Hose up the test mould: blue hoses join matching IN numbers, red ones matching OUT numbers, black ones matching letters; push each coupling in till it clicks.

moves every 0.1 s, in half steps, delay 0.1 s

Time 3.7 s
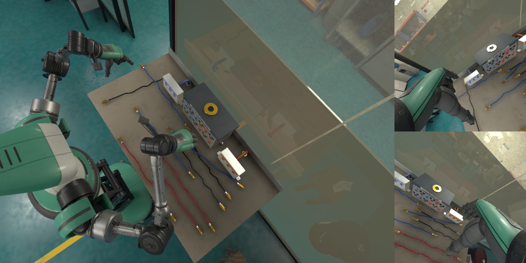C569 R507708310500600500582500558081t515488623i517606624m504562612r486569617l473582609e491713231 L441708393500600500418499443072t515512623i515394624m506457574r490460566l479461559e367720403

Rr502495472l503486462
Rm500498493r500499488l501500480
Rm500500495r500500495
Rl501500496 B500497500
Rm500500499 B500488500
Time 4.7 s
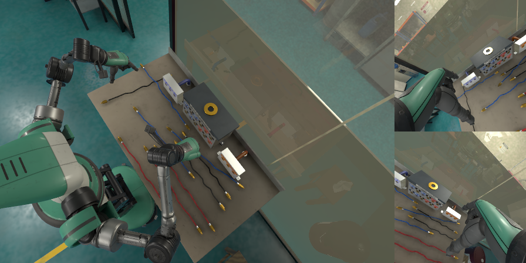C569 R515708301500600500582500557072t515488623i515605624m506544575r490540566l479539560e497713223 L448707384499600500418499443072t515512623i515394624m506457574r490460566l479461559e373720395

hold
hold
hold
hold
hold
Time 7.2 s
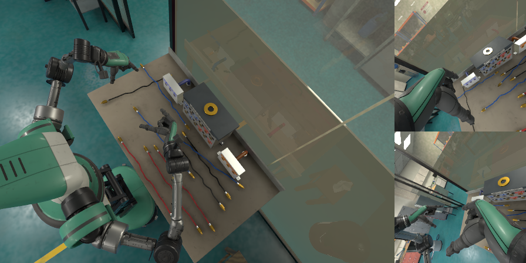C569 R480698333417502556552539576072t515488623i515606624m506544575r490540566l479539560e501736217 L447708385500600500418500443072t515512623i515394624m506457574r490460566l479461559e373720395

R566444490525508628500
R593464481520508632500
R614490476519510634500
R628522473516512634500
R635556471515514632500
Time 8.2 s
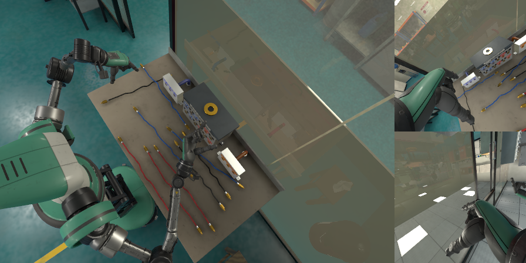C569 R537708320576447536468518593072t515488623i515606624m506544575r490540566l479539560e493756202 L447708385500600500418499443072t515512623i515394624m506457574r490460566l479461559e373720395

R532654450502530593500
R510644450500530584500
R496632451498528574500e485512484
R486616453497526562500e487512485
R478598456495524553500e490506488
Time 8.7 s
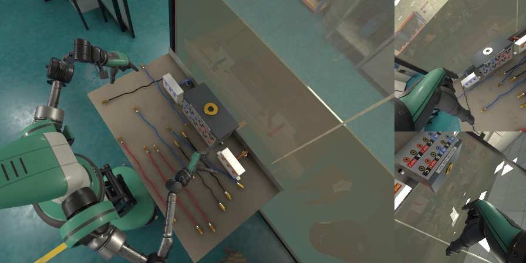C569 R546751306597523512489496599072t515488623i515606624m506544575r490540566l479539560e488760196 L447708385500600500418499443072t515512623i515394624m506457574r490460566l479461559e373720395

R478580461494520543500e492504490
R480558468494516533500
R483544477494514524500
R488524486495508514500
R494510495499504507500
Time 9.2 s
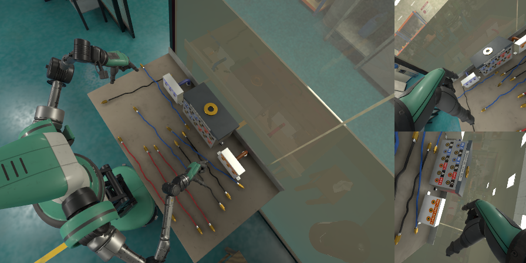C569 R540773296582556494508499600072t515488623i515606624m506544575r490540566l479539560e486761193 L447708385500600500418500443072t515512623i515394624m506457574r490460566l479461559e374720395

hold
R500500500500500500500
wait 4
R501498499
hold
hold
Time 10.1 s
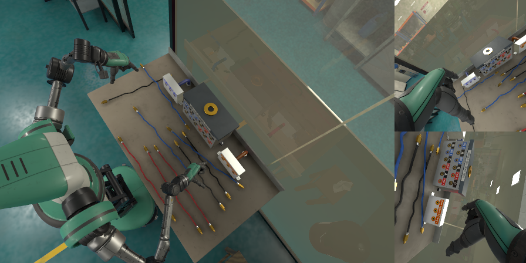C569 R539774295580559493509500600072t515488623i515606624m506544575r490540566l479539560e486761193 L447708385500600500418499443072t515512623i515394624m506457574r490460566l479461559e374720395

R503504500500502500500t500501500i500499500 L511522497504500504500t500499500i500501500e492498500
R507510498500506500500t500506502i500494502 L522546493510498507500t500494502i500506502e484492499
R511516499500510500500t500512501i500489501 L533570490513498509500t500488501i500511501e483488498
R514518499500510500500t500515501i500485501 L542588487516498512500t500485501i500515501e499494499
R516520501500512500500i500488500 L545596487518498513500i500512500e521508500
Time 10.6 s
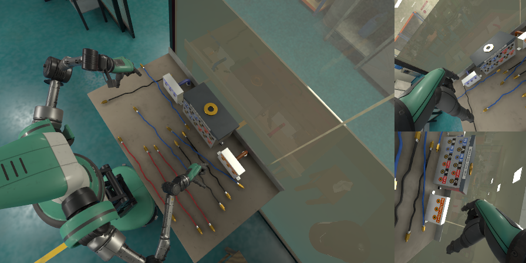C569 R541776294580559489513500599063t515494625i515599626m506544575r490540566l479539560e486763195 L451717384495600506419499442063t515506625i515401626m506457574r490460566l479461559e371718395

R517522499500512500500t500510500i500489500 L546596485519498515500t500490500i500511500e535512500
R516522501500512500500t500512500i500488500 L546596485519498515500t500488500i500512500
R515520498499512499500t500512500i500489500 L546596485518498513500t500488500i500511500
R514518499499512499500t500510500i500489500 L545596487519498512500t500490500i500512500
R514520499500512500500t500509500i500488500 L543598485520498513500t500491500i500512500
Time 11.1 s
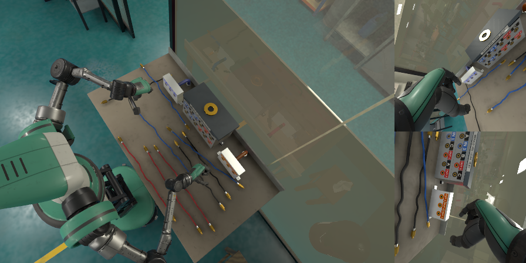C569 R545782294578559480524500597033t515513625i516579626m506544575r490540566l479539560e486768199 L463743380481596523420499440033t515487625i515421626m506457574r490460566l479461559e381722394

R514520499500512500500t500509500i500488500 L543598485519498515500t500491500i500512500
R514520499500510500500t500510500i500494500 L545596487518498513500t500490500i500506500e561520480
R517518499500510500500t500510500i500494500 L545596487518498513500t500490500i500506500e567522474
R517518499500512500500t500511497i501486496m500500499r500500499l500500499 L545596487519498515500t501488497i502514496m500500499r500499499l500500499e568526470
R514518499500512500500t500501500i500497500m501500500l501500500 L545598487519498515500t500499500i500503500m500499500r500499500l500501500
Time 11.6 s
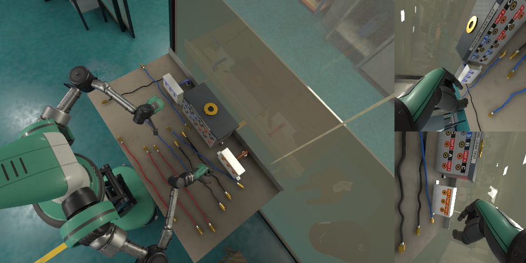C569 R549787293576559472535500594012t515527625i516565626m506544574r490540566l479539560e487772203 L475769377469587539421499438012t515473625i516435626m506457574r490460566l479461559e398728390

R514518499500512500500t500505498i500494498l501500500 L546596485518498513500t500495499i500505499l500501500
R516516501500512500500t502519493i503484493m500500498r500501498l500500498 L546596485518498513500t501482494i502515494m500500498r500500498l500500499
R516514501500512500500t500501500i500501500m499500500r500500501l499500500 L545598487518498513500t500498499i500501499m500500501r500501500l500499500
R514510499499512499500t501507498i501494498m500500498r500500499l500500499 L545598487519498515500t499506502i498491502m500500501r500500501l500500501e566546433
R513506501499512499500t499492503i498511503m500500501r500500501l500500501 L546596485519498515500i498489503e564550420
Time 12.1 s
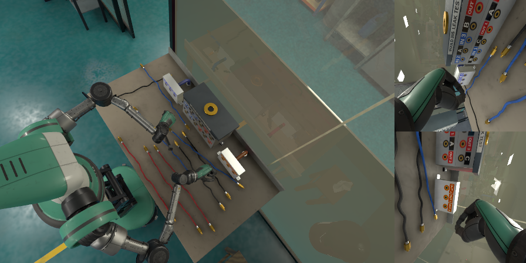C569 R554792293572559463545500589000t516540621i517551622m506544573r490540565l479539558e487775209 L486796374456574552423499436000t516460622i517448622m506456573r490460565l479461558e417740376

R513504501500512500500 L546596485518498513500i499494502e555570412
R513502501501510499500r500500501 L542594487513500512500e538586410
R510518498500506500500 L524582492509500508500e517582431
R507526495 L508562500506500503500e501564455
R501524499 L500538503e495540479
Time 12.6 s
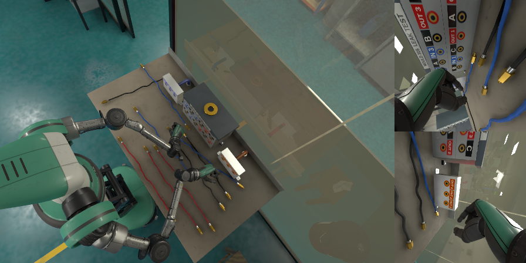C569 R557795292568559457554500584006t515532624i515562625m506544574r490540566l478539559e487778214 L497820370447559561424499435007t515469625i515438626m506456574r490460566l479461560e430758354

R500512500 L497518503e494520495
Le496510502
hold
hold
hold
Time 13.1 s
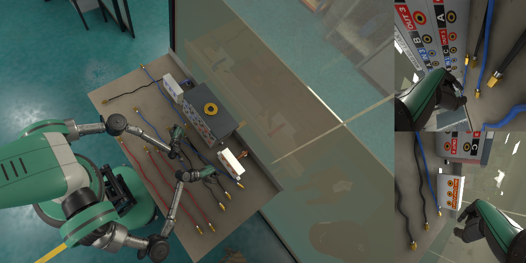C569 R558798292568559456554500584006t515532624i515562625m506544574r490540566l478539559e487779213 L497826370447559561424500435007t515469625i515438626m506456574r490460566l479461560e428764351

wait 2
R500500500 L500516500499500501500e498518487
L501534501e496530475
L499544501e497532470
L499542501e500530470
L499536501
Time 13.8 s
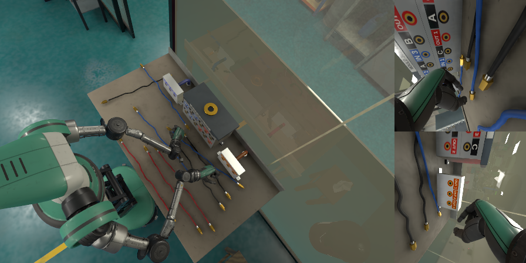C569 R558798292568559456554500584006t515532624i515562625m506544574r490540566l478539559e487779213 L497832371447559561424499435007t515469625i515438626m506456574r490460566l479461560e428769347

L499528501500500500500
L496516504
L493510507
L492504509
L493502507
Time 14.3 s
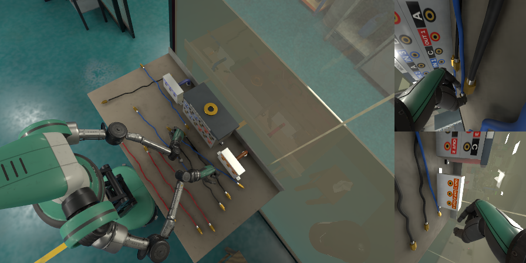C569 R558798292568559456554500584006t515532624i515562625m506544574r490540566l478539559e487779213 L496838372446559561424499434007t515469625i515438626m506456574r490460566l479461560e427773343

hold
Li500499500
Lt500496500i500503500
Lt500493500i500505500
Li501505500
Lt501494498i501505498m500500499r500500499l500500499
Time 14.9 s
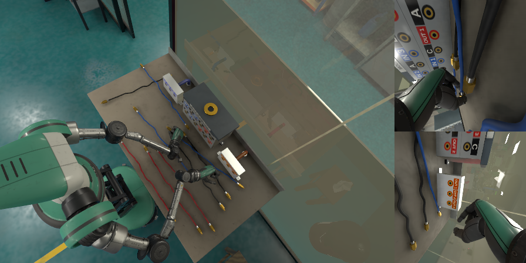C569 R558798292568559456554500584006t515532624i515562625m506544574r490540566l478539559e487779213 L495838373447559561424499435004t515467625i515439626m506456574r490460566l479461560e427773344

Lt502490496i502510496m500500497r500500497l501500498
Lt502485494i503515494l501500497
Lt501488496m500500497r500500497
Lt501488496m500500497r500500497l501500497
Lm500500497r500500497
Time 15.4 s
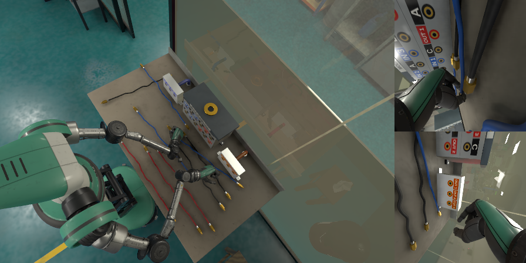C569 R558798292568559456554500584006t515532624i515562625m506544574r490540566l478539559e487779213 L495838373447559561424499435000t515462624i516441625m506456571r490460563l479461557e427773344

Lm500500497r500500497l501499498
Lm500500497r500500497l500500498
L499500499
L492486500m500500497r500499497l500500498
L480470501500502500500
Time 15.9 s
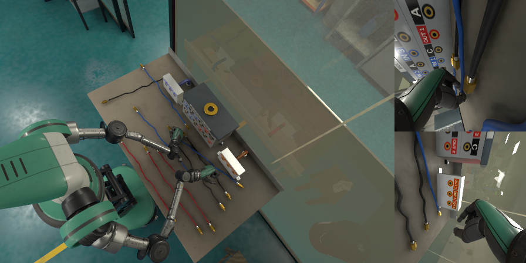C569 R558798292568559456554500584006t515532624i515562625m506544574r490540566l478539559e487779213 L495838373447559561424499435000t516462624i517441625m506456567r491460559l479461554e427773345

R499498501 L461454510500504500500t500490496i501512496m500500497l500499499
R499498504 L440446516500506500500t501488496i502513495r499499499l500499499
R499498507 L420460525500510500500i502513495m500499498l500499499
R498498509 L410486534499512501500r499499499l500499499
R498500514 L410500548499512501500r500499499e416490583
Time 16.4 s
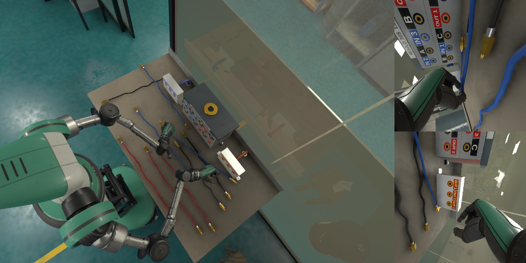C569 R558798293568559456554500584006t515532624i515562625m506544574r490540566l478539559e487779214 L481828377452559564420500440000t516462624i517442625m507455563r490458557l479460552e415771367

R498502520500502500500 L417504562501514501500e414482573
R500504530 L424504572501514501500e411476565
R499504540 L430502577499514501500e411474557
R497510557 L438500574499514501500e416474545
R498516577 L448500566501512501500t500492497i500510497r500499500l500499500e425474535
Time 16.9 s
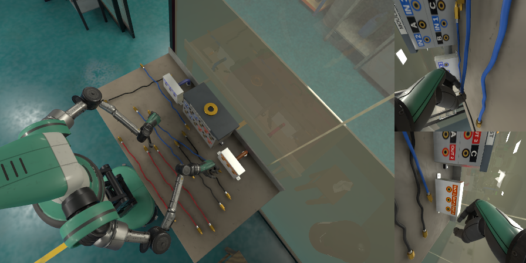C569 R558799301567559456555500584006t515532624i515562625m506544574r490540566l478539559e488781221 L460829396461559570412499452000t516462624i517442625m507455563r490458556l478459551e391766387

R497532584 L467498543501508501500t500496499i500505499
R497554578 L488502516m500501501r500500501l500500501
R499576561501500499500 L507504493i501506498m500501502
R499590543 L516506479
R498584523 L517506475
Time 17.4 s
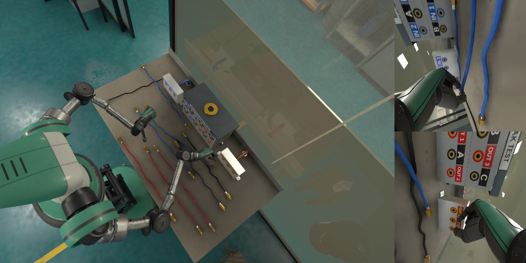C569 R558813321567559455555500583006t515532624i515562625m506544574r490540566l478539559e486785241 L456829402464559572410499456000t516463624i516441625m507456564r490458557l478459552e382763392

R498566511 L515506478
R499542504 L509504487
R499520499500500500500
R499506499 L501500499
hold
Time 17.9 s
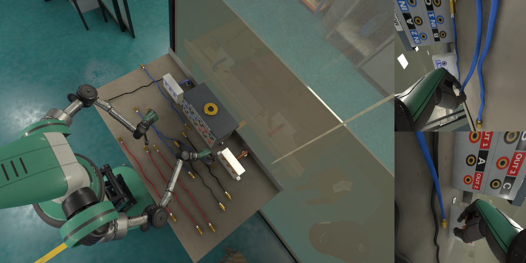C569 R558826323567559455555500583006t515532624i515562625m506544574r490540566l478539559e482788246 L458831399464558572410499456000t516463624i516442625m507456564r490458557l478459552e386765390

R500500500
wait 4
L501498499
hold
L500498497
hold
hold
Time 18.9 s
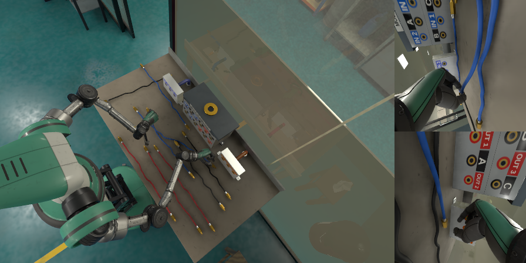C569 R558826323567559455555500583006t515532624i515562625m506544574r490540566l478539559e482788246 L459830398464559572410499456000t516463624i516442625m507456564r490458557l478459552e386765390

R493512505501506499500
R488524510503512500500
R486532512503512500500
R489534509501510499500
R493532505501506499500
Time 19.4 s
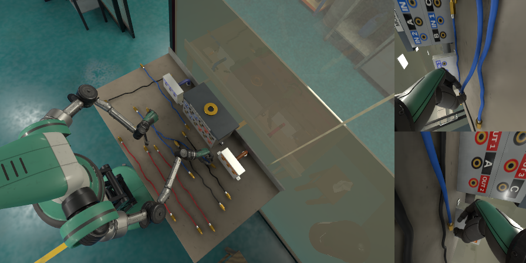C569 R556830325564560452561499579006t515532624i515562625m506544574r490540566l478539559e480789250 L458830398464559572410499456000t516463624i516442625m507456564r490458557l478459552e386765390

R499524501
R504516496
R508508491
R511504491
R510502492
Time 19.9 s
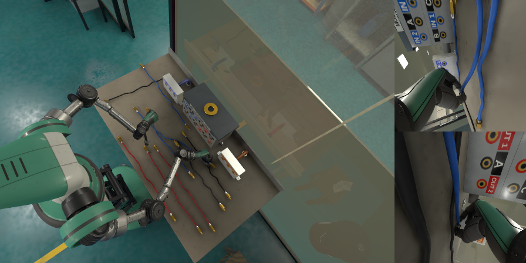C569 R556836325563560451563498578005t515532624i515562625m506544574r490540566l478539559e478790253 L458830398464559572410499456000t516463624i516442625m507456564r490458557l478459552e386765390

R505502494
hold
R501500499t501498500
Rt501502500i500499500
Rt500504500i500497500
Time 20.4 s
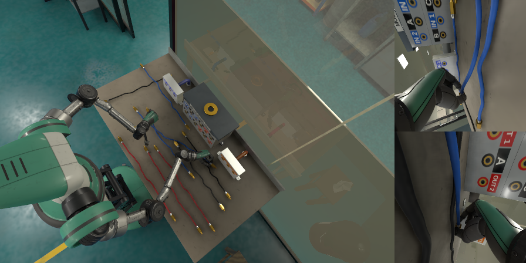C569 R557836324563560450563498578005t515533624i515562625m506544574r490540566l478539559e479790253 L458830398464559572410499456000t516463624i516442625m507456564r490458557l478459552e386765390

hold
Rt500504500i500497500
Rt500504500i500496500
Rt500501500i500501500
Rt501505498i501496498m500500499r500500499
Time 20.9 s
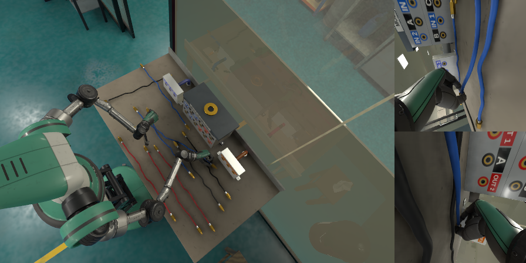C569 R557837324563560450563498578000t515536625i516559626m506544574r490540566l478539559e479790252 L458830398464559572410499456000t516463624i516442625m507456564r490458557l478459552e386765390

Rt501510496i502490496m500500497r500500497l501500498
Rt501513495i502486495
Ri502487496m500500497r500500497l501501497
Rm500500497r500500497
Rm500500497r500500497l501500498
Rt501513496m500500497r500500497l500500498
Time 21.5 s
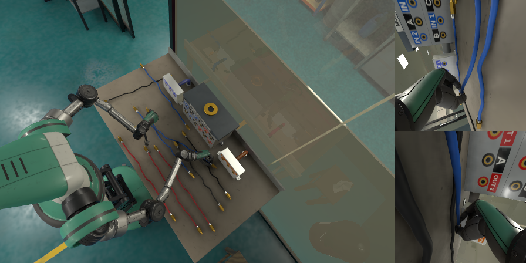C569 R557837324563560450563498578000t515537624i516558625m506544570r490540562l479540556e479790252 L458830398464559572410499456000t516463624i516442625m507456564r490458557l478459552e386765390

R499496499m500500497r500500497l500500498 L501496499
R494484500 L503484497499502499500
R486466501500498500500m500500497r500501498l500501498 L501466493499504499500
R467442500500490500500 L502448486500512500500
R447426495501482501500t501514495i502487495m500500497r500501498l500501498e514500443 L503436479501518501500
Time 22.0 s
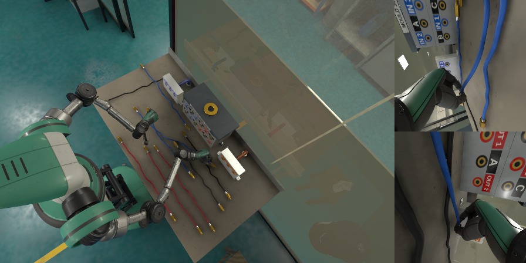C569 R555832324564560452561498579000t515537624i516558625m507544565r490541558l479541553e479790251 L459826397466559573409499458000t516463624i516442625m507456564r490458557l478459552e385764391

R434424492499478501500 L503436476500524500500
R427430491499476501500 L502440474500526500500
R422436491500474500500m500501499r499502499l500501499 L502448474500528500500t500494498i501507498r500500501l501500501e474468514
R420436490500472500500 L503450476500530500500i500506498
R420440487499472501500 L503454476500532500500m500500501
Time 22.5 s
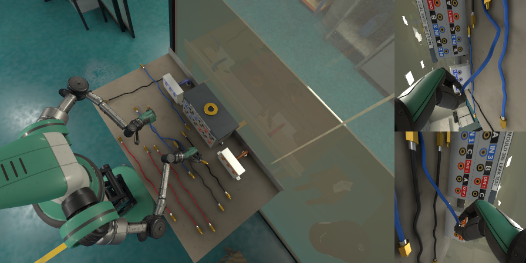C569 R536813323573560468542498591000t515537624i516558625m507545563r490542556l478542551e481790234 L461810391485559579402499482000t515463624i516442625m507456564r490458557l478459552e378755395

R417440487499472501500 L502456474500532500500i501506498
R417442487500472500500 L502458474500532500500
R420446487500472500500e509482460 L502460477500532500500
R434456489499476501500 L501468482500526500500
R453468492499482501500 L501478487499518501500
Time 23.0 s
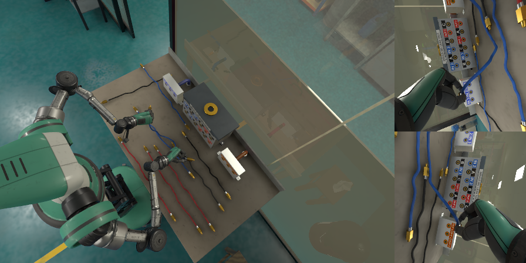C569 R514797320580559488516498599000t515538624i516558625m507545563r490543556l478542551e482787221 L462798384509559580401499512000t515463624i516441625m507456565r490458558l479459553e368749397

R474484496 L501490493
R493494499501498501500 L501496499500502500500
hold
R500498500500500500500 L500500500
hold
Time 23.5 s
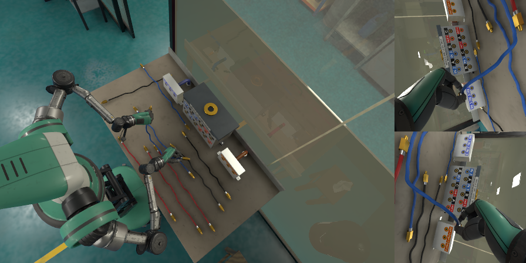C569 R510795319580560493510498599000t515537624i516558625m507545563r490543556l478542551e483786219 L462796383513559580402499517000t515463624i516441625m507456565r490458558l479459553e365747397

B500507500
B500520500
B500533500
B500541500
R492498512 B499543500
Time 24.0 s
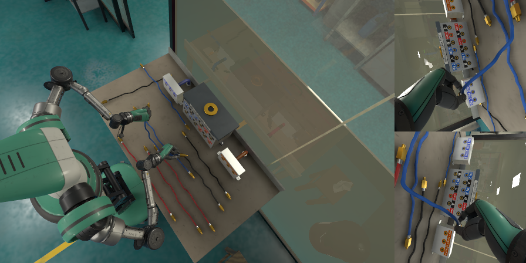C569 R505795326580560493510498599000t515537624i516558625m507545563r490543556l478542551e478786225 L457796390513559580402498517000t515463624i516441625m507456565r490458558l479459553e361747403

L497500503499502499500 B499538500
B500527500
B500513500
hold
hold
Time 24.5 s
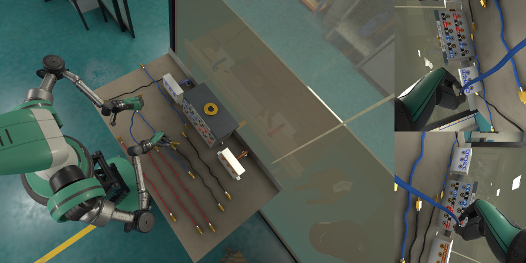C569 R494794340580560492510499599000t515537624i516558625m507545563r490543556l478542551e468786239 L447797404514560579402500518000t515463624i516441625m507456565r490458558l479459553e350747417

hold
hold
hold
hold
hold
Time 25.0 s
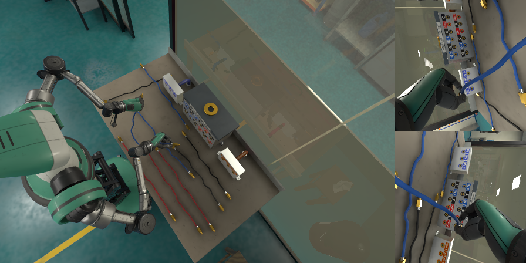C569 R495794339580560493510498599000t515537624i516558625m507545563r490543556l478542551e469786239 L448796403514559579402499518000t515463624i516441625m507456565r490458558l479459553e350747417

hold
hold
hold
hold
R499500501
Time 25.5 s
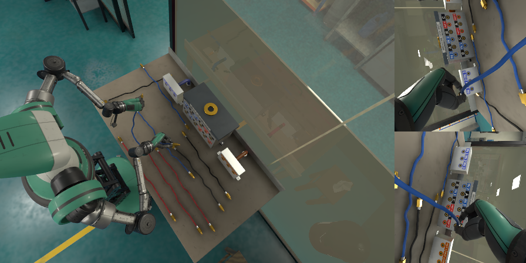C569 R495795339580560493510498599000t515537624i516558625m507545563r490543556l478542551e468786239 L448796402514559579402499518000t515463624i516441625m507456565r490458558l479459553e350747417

R496502504500494500500 L501502496500506500500
R489504512500488500500 L504504493500514500500
R481508521500478500500 L506508487500524500500
R476510529500470500500 L509510484500532500500
R473512532500466500500 L509512484500536500500i501507498
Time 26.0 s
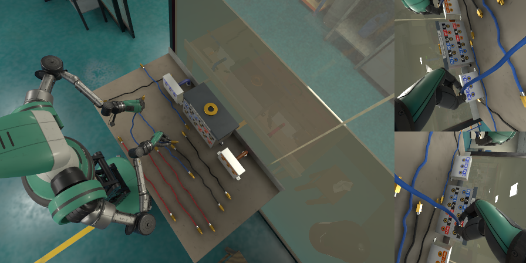C569 R492796343580560502498498600000t515537624i516558625m507545563r490543556l478542551e469785238 L450798400524559577405499531000t515463624i516441625m507456565r490458558l479459553e347747417

R476510535500466500500 L512510484500536500500t501492498i501508498m500500499r500500499l500500499
R481508536500466500500 L515508487500536500500t500491497i501510497
R482506538501466501500 L518506489500536500500t501489497i502511497m500499498r499499498
R483504539501466501500 L521504492500536500500t501488496i502512496l500499499
R488504543500466500500 L524502495500536500500t501486495i502514495
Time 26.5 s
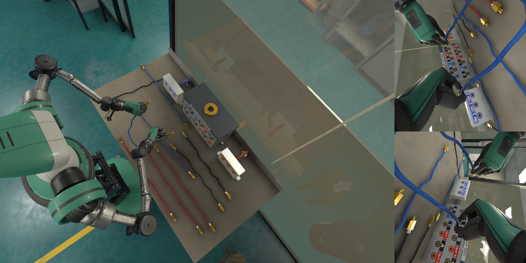C569 R486798354575560527467498594000t515537624i516558625m507545563r490543556l478542551e471783237 L455800396548559564421499561000t516463624i516442625m507455564r490457557l478459552e340746416

R500508551500466500500 L534504501499536499500
R514518559500468500500 L544508511497534500500
R534536561501476501500 L554518524500524500500
R551554557501486501500 L560528535500514500500
R561564552 L559536540t501488496i502513496
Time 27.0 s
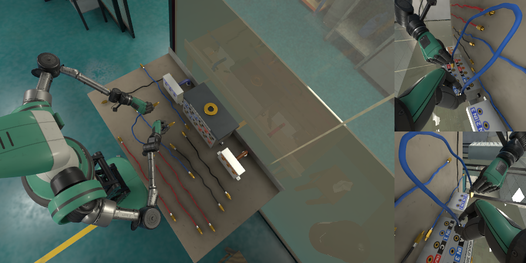C569 R490804370566559546444499583000t515537624i516558625m507545563r490543556l478542551e475779244 L467804398564559549440499580000t515463624i516442625m507455563r489457556l478458551e345742417

R563564547 L556536540t501486495i502514495
R562566545 L553538540
R560564544 L551536539
R550552537 L543530533
R537538528 L532522524
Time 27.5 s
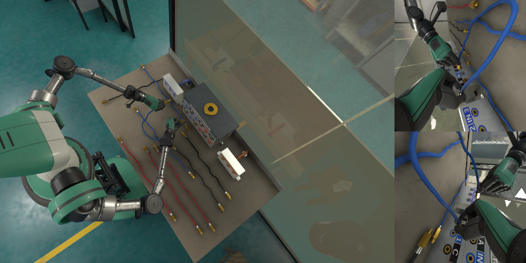C569 R507821382565559547443498582000t515537624i516558625m507545563r490543556l478542551e476778258 L482814409565559547442500581000t515463624i516443625m507455563r489457556l478458551e362745417

R522522515 L518512513
R509510505 L506504505t501490497i502510497m500500499
Lt500494498i501506498
R500500500 Lm500500501r500500501l501501501
Lm500501502r500501501
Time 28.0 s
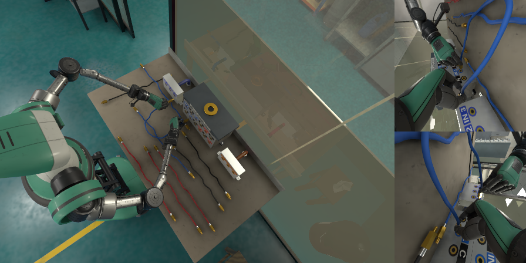C569 R511826385565559547443498582000t515537624i516558625m507545563r490543556l478542551e477776265 L486816412565559547441500581000t515464624i516442626m507455562r489457556l478458551e367746415

hold
hold
hold
R497498500
hold
L497498500
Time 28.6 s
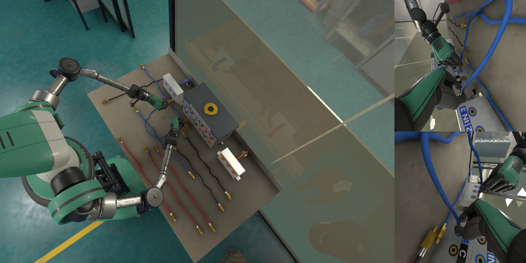C569 R511826386565559547443498582000t515538624i516558625m507545563r490543556l478542551e477776265 L485816412565559547441500581000t515464624i516442625m507456564r490458557l478459552e367746415

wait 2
L500500500
R499498501
R499498504500502500500
R502496507500506500500
R505498507
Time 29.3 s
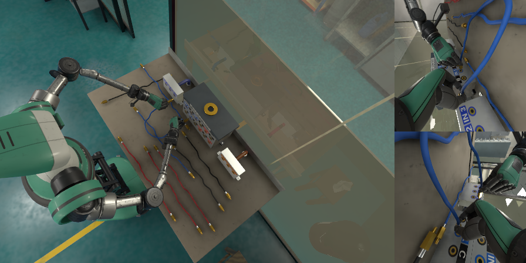C569 R511826386566559546443498582000t515537624i516558625m507545563r490543556l478542551e477776265 L485816412565559547441500581000t515464624i516442625m507456564r490458557l478459552e367746415

R507498507
R509498502
R506500500
R507500498
R506500500
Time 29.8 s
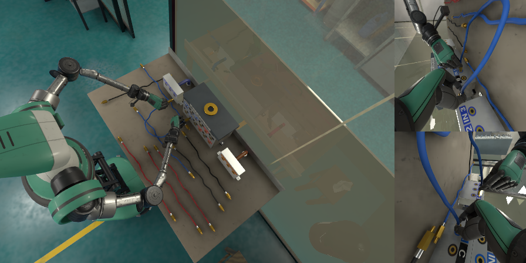C569 R513826387567559545445498584000t515537624i516558625m507545563r490543556l478542551e476777267 L485816412565559547441500581000t515464624i516442625m507456564r490458557l478459552e367746415

R507500504
R509498508
R513498509
R517498508
R524498509
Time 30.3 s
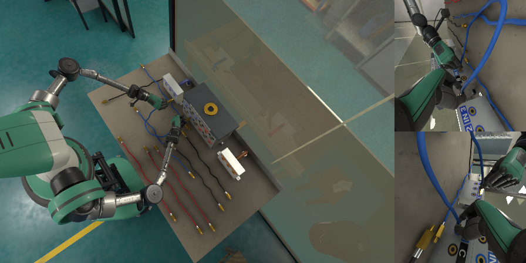C569 R514826388566560545445498583000t515538624i516558625m507545563r490543556l478542551e477775269 L485816412565559547441500581000t515464624i516442625m507456564r490458557l478459552e367746415

R530496508
R536496508
R543496509e508472521
R537498510
R534496507
